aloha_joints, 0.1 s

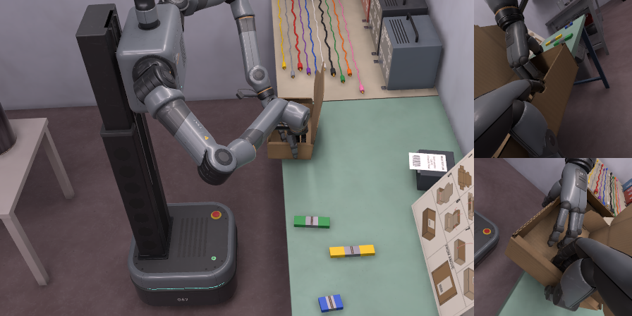R joints 39 51 -59 111 68 -64 -28, 487 -98 829, 3 -24 -97, 6 97 -24, 20, tips 14 32 122, 26 68 124, 6 69 124, -14 68 121. L joints 65 60 -114 111 -30 -16 108, 425 38 800, 5 -15 -99, -59 79 -16, 96, tips 17 22 118, 30 -116 117, 6 -122 116, -19 -117 116. Torso joints 683. Base. Camera 410 -1507 2181, -6 72 -69, 100 2 -7
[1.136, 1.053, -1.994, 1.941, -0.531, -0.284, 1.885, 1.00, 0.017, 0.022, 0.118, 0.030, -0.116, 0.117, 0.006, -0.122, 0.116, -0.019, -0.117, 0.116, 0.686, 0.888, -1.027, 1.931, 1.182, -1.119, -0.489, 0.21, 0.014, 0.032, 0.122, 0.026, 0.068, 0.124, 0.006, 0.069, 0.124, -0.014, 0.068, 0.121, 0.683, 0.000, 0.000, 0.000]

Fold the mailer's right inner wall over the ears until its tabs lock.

[1.165, 1.034, -2.029, 1.928, -0.487, -0.280, 1.883, 1.00, 0.017, 0.019, 0.118, 0.030, -0.111, 0.120, 0.006, -0.113, 0.121, -0.018, -0.109, 0.120, 0.686, 0.894, -1.022, 1.938, 1.186, -1.119, -0.494, 0.05, 0.018, 0.057, 0.113, 0.023, 0.045, 0.117, 0.006, 0.051, 0.115, -0.014, 0.064, 0.121, 0.683, 0.000, 0.000, 0.000]
